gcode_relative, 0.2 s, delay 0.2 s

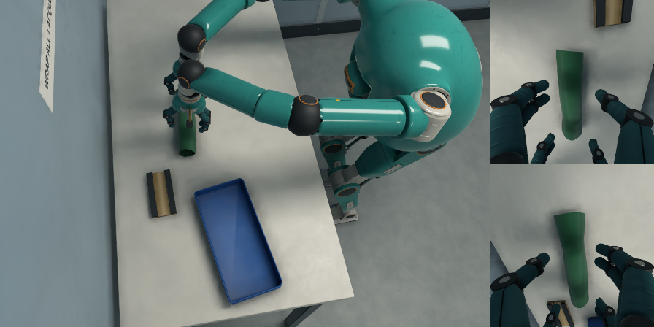R 661 -62 94, 12 -2 -99, -98 14 -12, 69, tips 0 -44 145, 12 43 147, -12 42 147. L 672 54 94, 12 -2 -99, 98 -14 12, 70, tips 0 44 146, 12 -43 147, -12 -43 147. Base. Camera 666 757 1197, -12 -44 -89, -99 16 5

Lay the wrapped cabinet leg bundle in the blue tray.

T1 G91 G1 X0.0 Y0.0 Z0.0 A0.0 B0.0 C0.0 S69.7
T2 G91 G1 X0.3 Y-0.5 Z-0.4 A0.0 B0.0 C0.0 S70.2
